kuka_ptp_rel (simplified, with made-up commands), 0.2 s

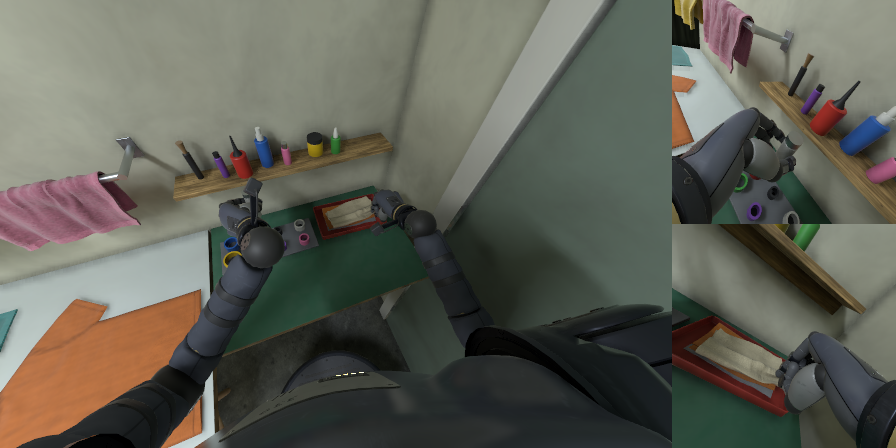R joints 0 18 -2 109 18 -46 5, 559 -250 77, 40 10 -91, 91 6 41, 0, tips 21 44 80, 18 48 124, 6 44 74, -10 40 66, -23 39 59. L joints 18 10 -42 121 -40 -94 123, 547 108 225, 83 -26 -50, -30 -95 0, 10, tips 15 -29 124, 15 -64 125, 7 -45 63, -10 -42 56, -22 -42 51. Torso joints 730. Base. Camera 122 -17 652, 58 -14 -81, -23 -97 0

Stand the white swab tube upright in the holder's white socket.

L: PTP_REL {A1 -0.71, A2 -0.35, A3 -1.72, A4 -2.68, A5 -0.24, A6 2.97, A7 2.24}
L: GRIP(0.0)
